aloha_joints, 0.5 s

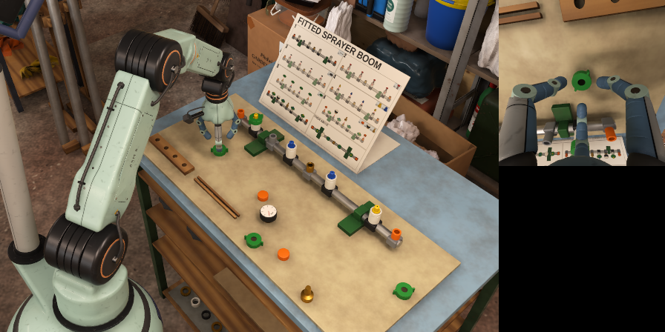R joints -26 33 90 -4 50 -24, 478 242 62, 0 0 -100, 61 79 0, 52, tips 0 -34 146, 29 17 146, -29 17 146. Torso joints 280. Base. Camera -195 -682 1104, 46 54 -71, 76 -65 0
[-0.459, 0.578, 1.578, -0.075, 0.868, -0.415, 0.37, 0.000, -0.034, 0.146, 0.029, 0.017, 0.146, -0.029, 0.017, 0.146, 0.280, 0.000, 0.000, 0.000]

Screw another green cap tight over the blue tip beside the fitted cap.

[-0.458, 0.589, 1.586, -0.076, 0.850, -0.428, 0.37, 0.000, -0.035, 0.147, 0.030, 0.017, 0.146, -0.030, 0.017, 0.147, 0.280, 0.000, 0.000, 0.000]
